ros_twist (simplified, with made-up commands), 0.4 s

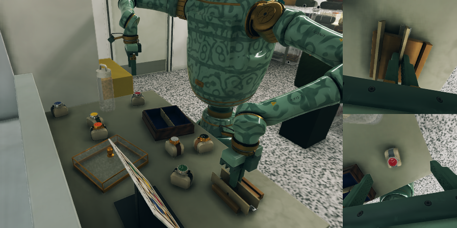R 367 -242 176, -1 0 -100, -28 -96 1, 110. L 346 440 37, 1 -1 -100, -100 0 -1, 7. Base. Camera 782 761 539, -47 -73 -49, -85 52 3

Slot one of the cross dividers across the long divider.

right_twist: {linear: {x: 0.000, y: 0.000, z: 0.000}, angular: {x: 0.00, y: 0.00, z: 0.00}}
right_gripper: {position: 0.110}
left_twist: {linear: {x: 0.000, y: 0.000, z: 0.000}, angular: {x: 0.00, y: 0.00, z: 0.00}}
left_gripper: {position: 0.000}
cmd_vel: {linear: {x: 0.000, y: 0.000}, angular: {z: 0.000}}
